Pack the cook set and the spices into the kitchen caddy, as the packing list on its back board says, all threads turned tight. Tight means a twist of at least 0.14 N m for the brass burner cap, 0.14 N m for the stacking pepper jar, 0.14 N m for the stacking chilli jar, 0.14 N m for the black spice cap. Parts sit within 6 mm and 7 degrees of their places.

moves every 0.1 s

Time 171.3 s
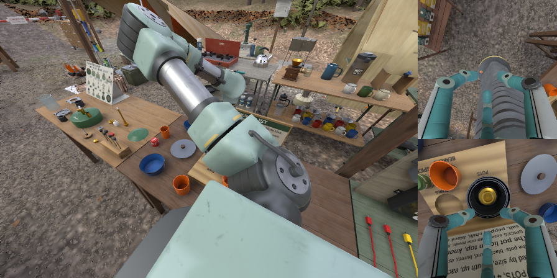C545 R518611370495600504467495594053t500465646i530517647m470518647e469517341 L388575204500600500452500588040t500528647i524486647m476486647e396535137 E441545

R526437490501468500500e532437479
R532441489501466499500t500498500i501501500m499501500e538441479
R539447490501465499500e545446482
R545453493501464499500t500498500i501501500m499501500e552452485
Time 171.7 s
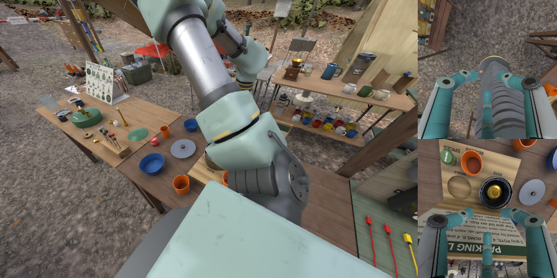C545 R529591366494600503432493573056t500463647i531518647m469518647e482495334 L388575204500600500452500588040t500528647i524486647m476486647e396535137 E441545

R550461498501463500500e559459489
R554467503501462500500i502501500m498501500e563467493
R558475508501462500500t500499500e567475497
R560481512501462500500t500499500e567484502
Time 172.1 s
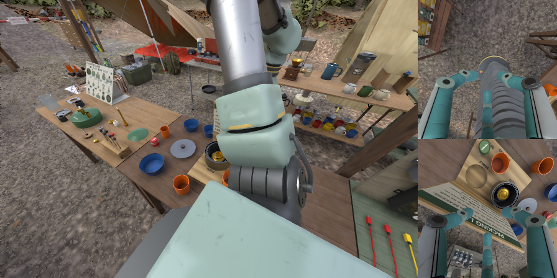C545 R547580368492600502407492536060t500462647i533519647m467519647e504482331 L388574204500600500452500588040t500528647i524486647m476486647e396535137 E441545

R560489516501462500500t500499500e560496511
R560495519501461500500t500498500i501501500m499501500e550508520
R558503520501461500500e543518528
R557511521501461501500i502501500m498501500e541525532
